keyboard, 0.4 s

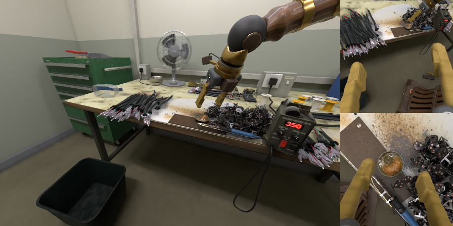R 144 152 390, -11 90 41, 97 1 24, 66. L -265 -69 168, 65 49 58, 76 -35 -55, 100. Camera 1003, 0 45 89, 100 -1 0

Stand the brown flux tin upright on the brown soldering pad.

R> a2 f3 w1 k1
